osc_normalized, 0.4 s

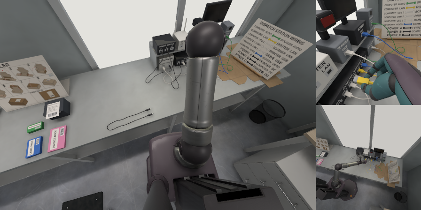R 711 -213 203, 63 22 -74, 31 -95 -1, 2, tips 15 34 124, 16 57 125, 7 45 63, -11 43 56, -22 41 51. Base. Head -6 61. Camera 8 146 751, 48 -5 -87, -11 -99 0

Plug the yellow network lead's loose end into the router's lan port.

[0.248, 0.085, -0.020, -0.002, 0.000, -0.072, 1.00, 0.007, -0.026, 0.016, -0.010, 0.033, 0.018, 0.000, 0.000, 0.000, 0.000, 0.000, 0.000, -0.002, 0.003, -0.007, 0.000, 0.000, 0.000, 0.000, 0.000]
